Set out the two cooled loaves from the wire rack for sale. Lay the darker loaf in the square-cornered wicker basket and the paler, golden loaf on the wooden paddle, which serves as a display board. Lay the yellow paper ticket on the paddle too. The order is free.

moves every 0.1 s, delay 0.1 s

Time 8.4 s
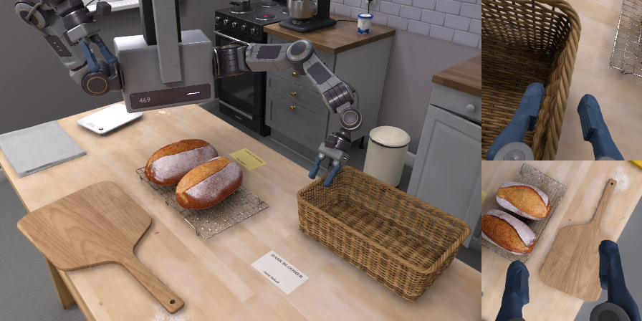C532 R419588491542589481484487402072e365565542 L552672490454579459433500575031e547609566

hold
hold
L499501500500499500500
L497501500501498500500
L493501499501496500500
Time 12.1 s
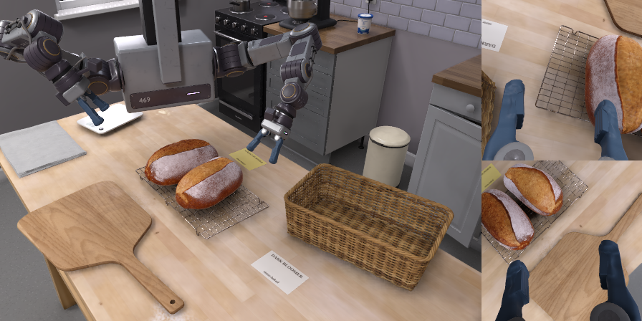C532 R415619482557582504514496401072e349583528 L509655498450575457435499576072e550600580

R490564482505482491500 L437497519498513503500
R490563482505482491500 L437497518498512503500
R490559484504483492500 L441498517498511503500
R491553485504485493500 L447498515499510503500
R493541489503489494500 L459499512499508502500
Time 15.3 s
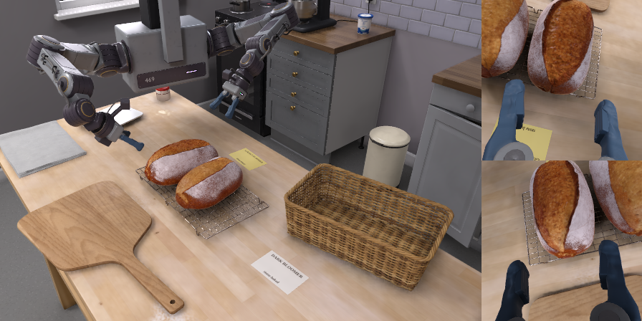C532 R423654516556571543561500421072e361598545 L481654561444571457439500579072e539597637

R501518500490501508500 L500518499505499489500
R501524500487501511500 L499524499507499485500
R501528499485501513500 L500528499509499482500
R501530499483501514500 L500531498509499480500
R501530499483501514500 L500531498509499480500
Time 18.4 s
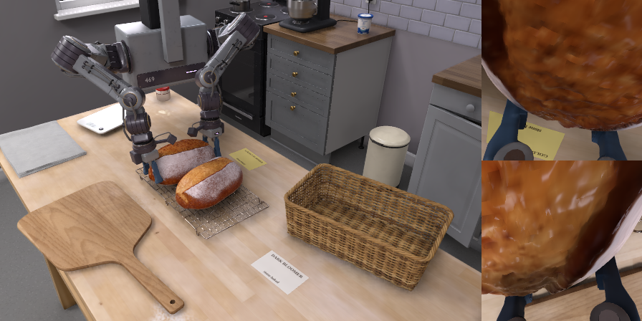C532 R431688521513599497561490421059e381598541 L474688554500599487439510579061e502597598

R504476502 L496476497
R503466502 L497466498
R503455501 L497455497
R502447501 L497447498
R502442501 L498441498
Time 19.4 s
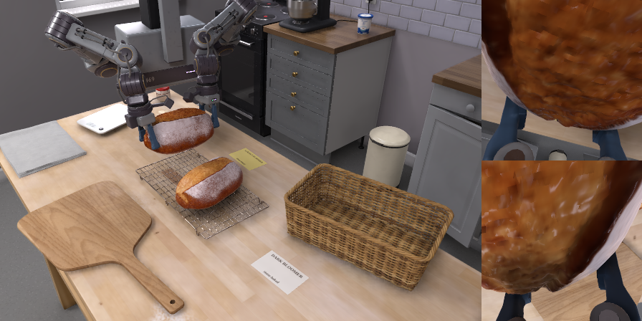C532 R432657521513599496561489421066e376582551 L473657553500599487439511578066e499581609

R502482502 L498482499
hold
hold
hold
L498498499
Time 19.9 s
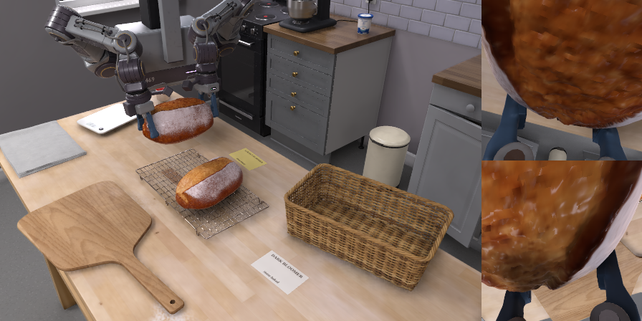C532 R432650522513599496561489421066e376580553 L473650553500599487439510578066e498578611

hold
B501500500
B504503498
B510508495
B518514492
B525520490
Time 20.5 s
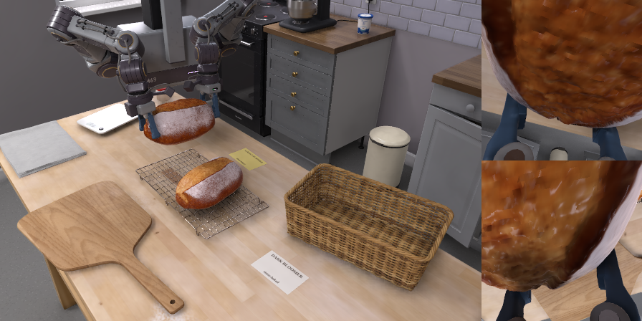C532 R434650520513599496560489421066e378580552 L475650551500599487440510579066e500577610

B531525487
B537530484
B542534481
B547537479
B550539478
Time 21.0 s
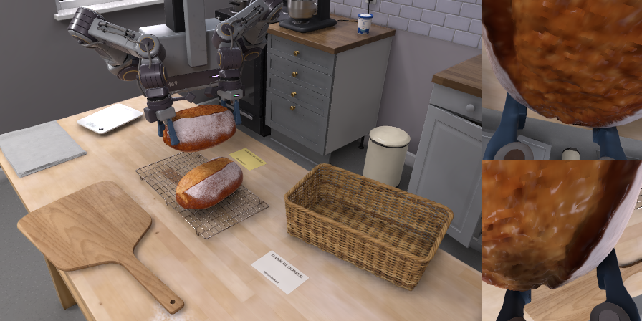C532 R450650510513599495555489417066e395580546 L493650539499599487444510582066e519577597

B552541477
B553542477
B554542477
B553542477
B551540477
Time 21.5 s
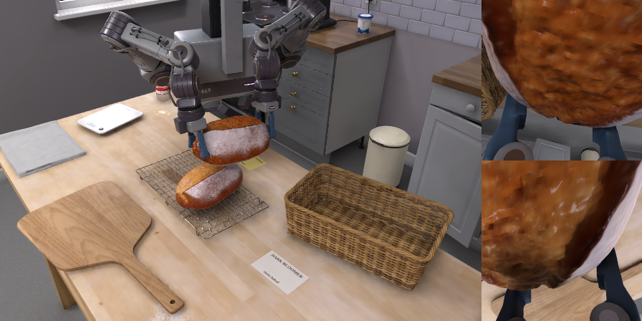C532 R473650493512599494548489413066e420580534 L518650518498599487452510587066e549577574

B548538479
B545535481
B540532483
B534527485
B528522487
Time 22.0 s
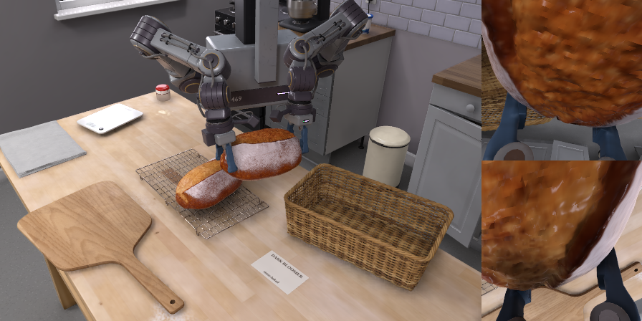C532 R491650477512599493541489409066e442580522 L538649498497599487459510590066e574577551

B522517490
B515512494
B507506497
hold
hold
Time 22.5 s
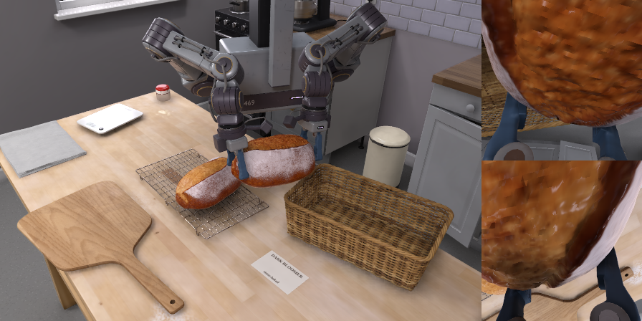C532 R497650471512599493538489408066e451580516 L544650491497599487461510592066e583577541

hold
hold
hold
R505499500500501499500 L502499497500502501500
R510499500500503499500 L508499494499504501500
R518499500500506499500 L518499488499507501500
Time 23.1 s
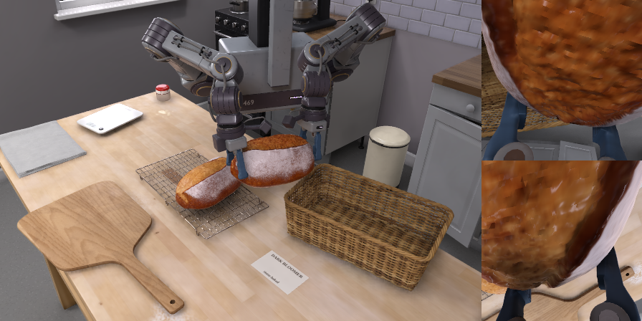C532 R496650471512599493538489408066e451580516 L544650491497599488461510592066e583578541

R527499500500509499500 L528499482498510501500
R535499500499513499500 L538499475497514501500
R542498500498515498500 L545499471497516500500
R546499500498517498500 L549500469497518500500
R548499500497518498500 L550500468497518500500
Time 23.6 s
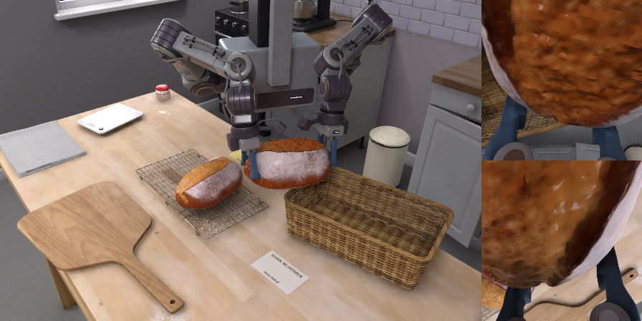C532 R506650471511599491526488404066e458580514 L556650484494599486474512596066e588578541

R550500500497518499500 L551501467496519500500
R552500500497518499500 L551501467496519500500
R553500500497518499500 L551501467496519500500
R555500500497518499500 L550501466496519500500
R556500500497519499500 L550501466496519500500
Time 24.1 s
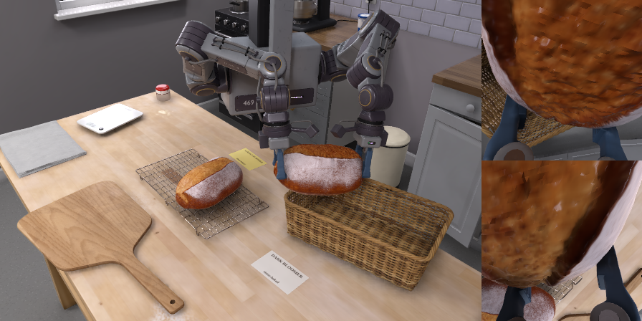C532 R525650471508598485502484401066e474581511 L576651472491598485499515599066e593582539

R557501500497519499500 L549501466496519500500
R555503501497518499500 L546503468496518501500
R550506501498516499500 L540506472497517501500
R539511501498512499500 L531512479497513500500
R528518500498508499500 L521519485498510500500
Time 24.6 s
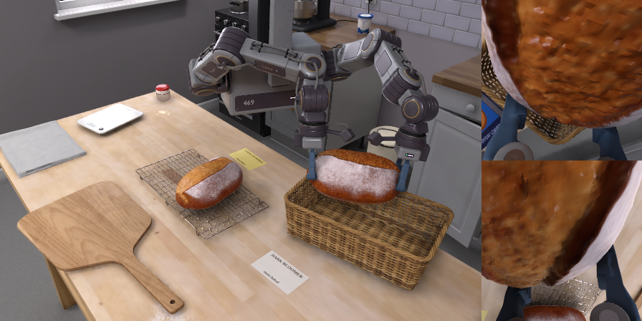C532 R545651471503598480477481404066e496586514 L595652459486598484522519596066e594593532

R517526500 L511527491
R509533499499502499500 L505534495
R505539499 L501540498
R503543500 L499545500
R502546500 L499547500
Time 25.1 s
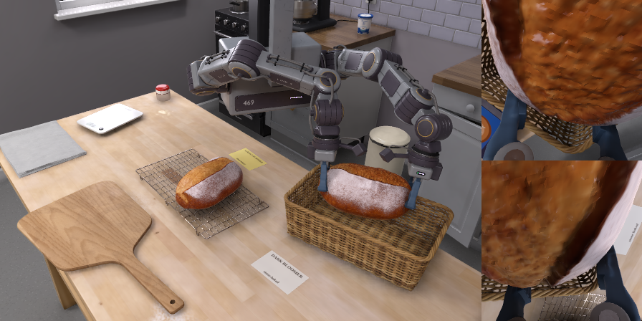C532 R552662471502598478470480407066e504594513 L600663455485597484530521593066e595603528

R502546500 L499548500
R502545499 L499545500
R502542499 L498542500
R502535499 L498536500
R502528499500500500506 L498530500499500500506
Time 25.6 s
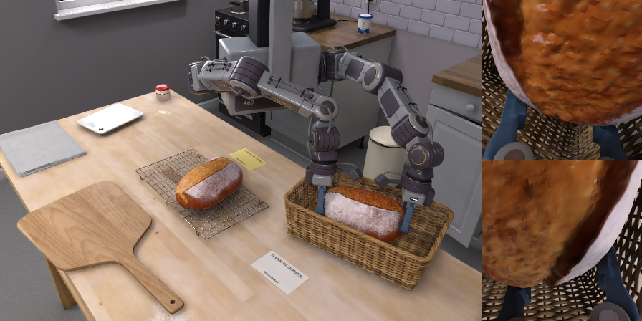C532 R552681471502598478470480407066e505603509 L600681455485597483531521593066e596613526

R501521499 L499522500
R501514499 L499515500
R501508499500500500500 L500509500500500499500
hold
R501502500 L499503501
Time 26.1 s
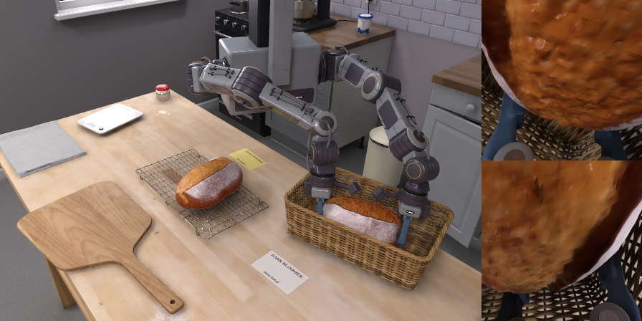C532 R552689471501598479470480407071e506609508 L600690454485597483530521593072e596618525

R501501500500500500500
hold
hold
R500499500500500501500 L500501501499500500500
R499499500500500502500 L501500501499500499500
R497497500500501503500 L504498501499499497500
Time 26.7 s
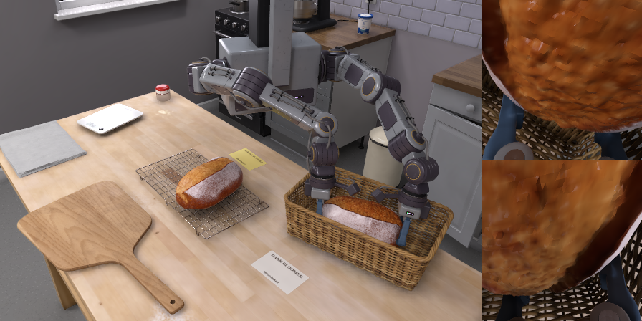C532 R552690472501598479470480407072e507609509 L601690454486598483530521593072e596619525

R495494500501501504500 L506494501499499496500
R494488501501501505500 L507488501498499495500
R494481501501501504500 L507481500498499495500
R494471501 L508471499
R493462501500501502500 L508462499
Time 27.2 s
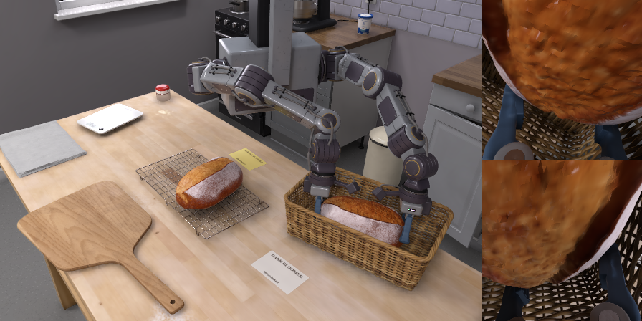C532 R550687472495598480470479407072e508608510 L603687455492598480531521593072e596614525

R493453501 L508453499
R493447502500500500478 L507447500500500500462
R496447505501499498500 L504446504499502502500
R500451508501499495500 L500450510498504504500
R504462513501498491500 L498461520497508508500
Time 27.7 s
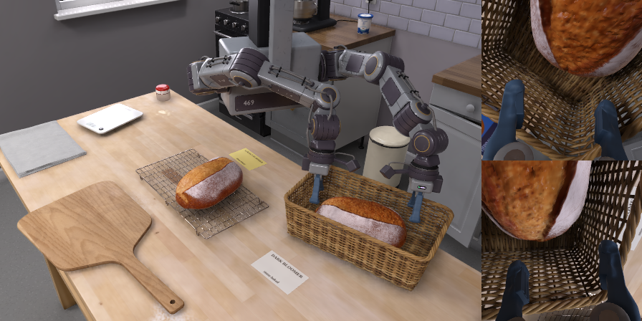C532 R548669473495598479470479407070e504596512 L605669454493598479531522593072e597604528

R507473517500496486500 L495472529495511511500
R509484521500495483500 L493482537494514513500
R511490524500495480500 L490488541493516515500
R512493526500495479500 L489491543492517516500
R512494526500495478500 L489492544492517517500
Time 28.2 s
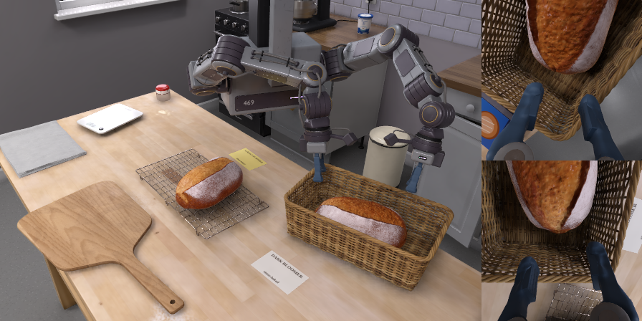C532 R550658479513597480471484406050e492588510 L604658465477594475540533586034e609590541

R512494526500494478500 L489492545492517517500
R512494526500494478500 L489492545492517517500
R512494526500494478500 L490493545492517517500
R512494527500495478500 L490493545492518517500
R511494527501495478500 L491493546492518517500
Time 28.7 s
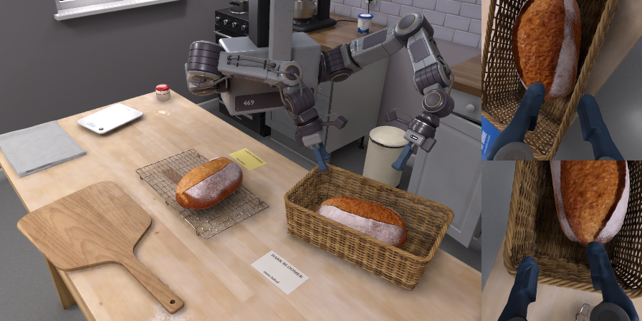C532 R555656490542589481475492404050e476590505 L600654483451583473548552571034e624587558

R511494526501495479500 L491492545492517517500
R510494524500495480500 L491493542492516516500
R509494522500495482500 L492494538493514514500
R507495517500496486500 L494495530495512511500
R505497512500497490500 L496497521496508508500
